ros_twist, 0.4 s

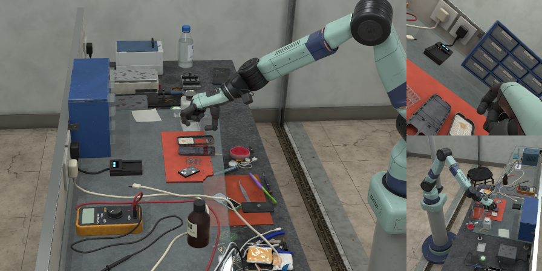R 163 631 53, 0 29 -96, -2 96 29, 28, tips 17 17 107, 16 77 108, 6 44 74, -10 40 66, -21 39 60. Camera -1597 828 1022, 87 -11 -49, -11 -99 3

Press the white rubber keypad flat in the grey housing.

twist: {linear: {x: 0.000, y: 0.000, z: 0.000}, angular: {x: 0.00, y: 0.00, z: 0.00}}
gripper: {position: 0.037}
thumb: {thumb_x: 0.107, thumb_y: 0.178, thumb_z: -0.069}
index: {index_x: 0.022, index_y: 0.144, index_z: -0.017}
middle: {middle_x: -0.004, middle_y: 0.258, middle_z: 0.077}
ring: {ring_x: -0.019, ring_y: 0.220, ring_z: 0.110}
little: {little_x: -0.041, little_y: 0.147, little_z: 0.098}
